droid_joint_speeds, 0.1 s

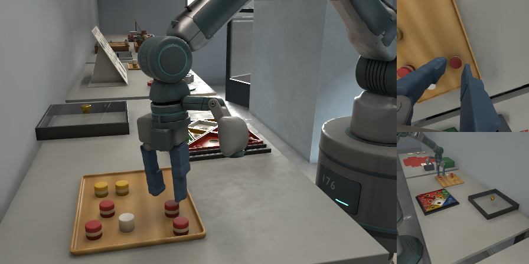R joints -5 42 86 5 54 -37, 637 75 57, -5 7 -100, -64 77 8, 35. Torso joints 106. Base. Camera 854 653 394, -38 -86 -33, -91 41 0

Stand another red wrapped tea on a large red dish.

[0.00, 0.05, 0.05, 0.01, -0.11, -0.01, 0.61, 0.000, 0.000, 0.000, 0.00]
